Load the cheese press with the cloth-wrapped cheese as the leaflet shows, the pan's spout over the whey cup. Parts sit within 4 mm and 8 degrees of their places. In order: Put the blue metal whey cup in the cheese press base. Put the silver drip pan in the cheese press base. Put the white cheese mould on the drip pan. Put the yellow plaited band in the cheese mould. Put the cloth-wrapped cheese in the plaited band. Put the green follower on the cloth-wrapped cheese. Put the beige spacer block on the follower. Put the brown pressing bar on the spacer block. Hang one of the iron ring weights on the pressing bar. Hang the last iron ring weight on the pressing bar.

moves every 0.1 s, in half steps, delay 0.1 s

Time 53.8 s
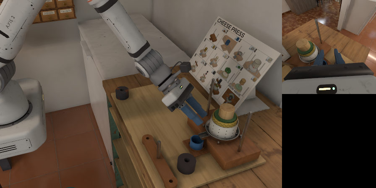C536 R543629398568562460454493412034e448518422

R400538474501506497500
R399534484505502497500
R401532490507500495500
R417526499508498494500
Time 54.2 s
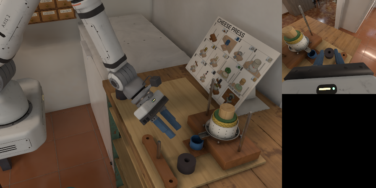C536 R522636393568560458451496413034e445515420

R439516503507498495500
R466508504504500499500
hold
hold
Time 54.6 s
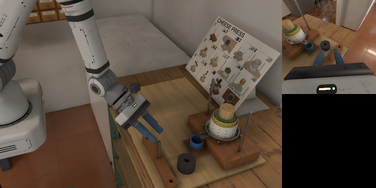C536 R511639393569561461451500413034e443514418

R500500500500500500500
R500500500
hold
R502504499
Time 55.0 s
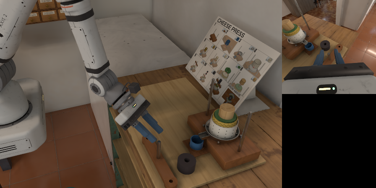C536 R511639393569561461451500413034e443514418

R506518498
R512534497500502500500
R515550494
R514556495
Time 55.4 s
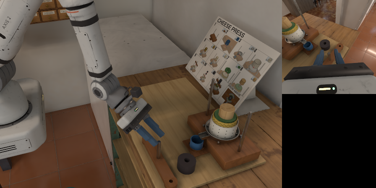C536 R513644393569561461450500413034e447517418

R508548494
R505532497500500500466
R502516499
R500506500
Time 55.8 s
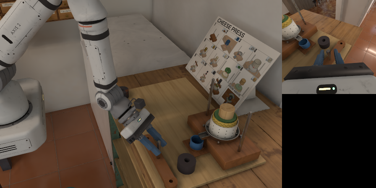C536 R514653392569561461450500413028e456525417

hold
R500500500
hold
R500496500
R503478501
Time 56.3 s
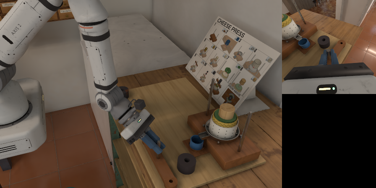C536 R514653392569561461450500413011e456526417

R507454503
R525430512502500499500
R545418520
R566416525
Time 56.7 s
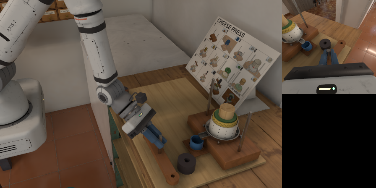C536 R516646393569561461450500413011e450520418

R571418529
R575420531
R575420531
R574422530
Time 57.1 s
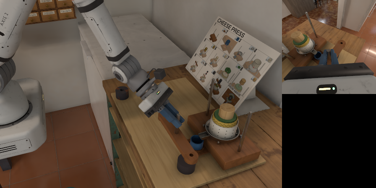C536 R531629399569561461450501413011e442513422

R572420531
R572420531
R572422531500498500500
R572426531
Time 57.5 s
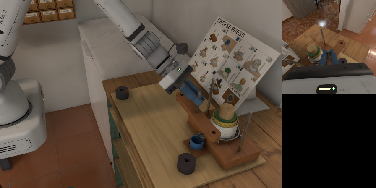C536 R546613405569561461451501413011e439511425

R567432527
R555454523
R538478517502498499500
R520492508
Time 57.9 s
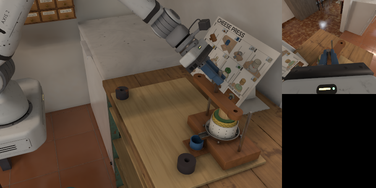C536 R560600411570561462451501413011e441513427

hold
hold
hold
R512502504498502501500
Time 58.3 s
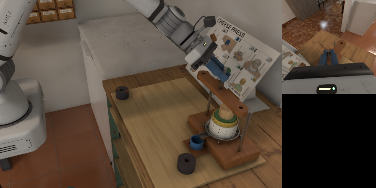C536 R562599412570561463452502412011e442514427

R526502509
R538506513
R541504513
R532506512
